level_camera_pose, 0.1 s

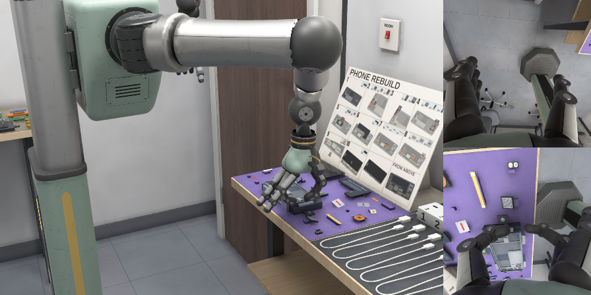R 166 589 1217, -4 100 -1, -92 -5 -39, 21, tips 0 -20 129, 23 102 129, 0 19 131, -23 99 132. L -112 377 1775, 0 100 0, 40 0 -92, 126, tips 0 76 145, 23 -74 147, 0 -74 147, -23 -74 147. Base. Camera 632, -2 34 94, 100 4 0
R542647554496600499408495461021t500500500i500500500m500500500r500500500 L472594694500600500540500408126t500500500i500500500m500500500r500500500 B500500500

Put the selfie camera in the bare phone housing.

R545648545496600498408496461021r500504496
